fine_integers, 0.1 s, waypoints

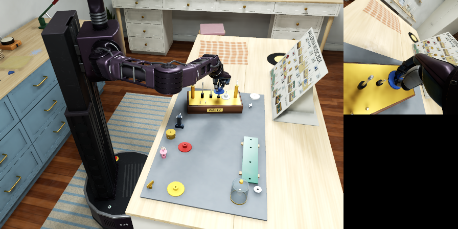R 549 -102 987, 0 0 -100, 72 70 0, 9, tips 12 27 104, 20 47 105, 5 49 106, -8 36 47, -18 35 43. Base. Camera 302 -1131 1704, 2 77 -64, 100 -6 -5
54883,-10243,98739,-12225,-28921,-29,880,1211,2663,10409,1978,4659,10470,537,4948,10571,-839,3619,4706,-1827,3537,4299,0,0,0

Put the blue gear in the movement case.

54895,-10236,96466,-12237,-28933,-25,0,1268,4034,9981,1851,4303,10300,472,3939,10083,-862,3602,4715,-1796,3542,4306,-26,2,5
